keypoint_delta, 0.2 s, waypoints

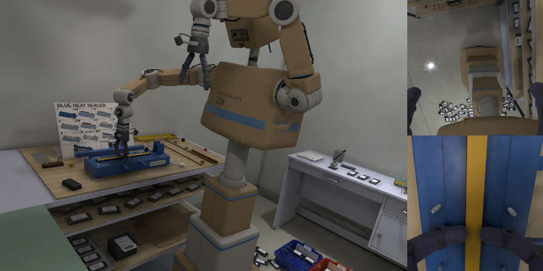R -340 525 1337, 0 100 2, 69 2 -73, 12, tips 0 -16 130, 0 13 131. L -24 76 962, 0 100 0, -60 0 80, 126, tips 0 75 146, 0 -74 147. Base. Camera 600, 4 25 97, 99 -15 0

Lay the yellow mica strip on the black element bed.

R500500500497500503503500497t500496500i500504500
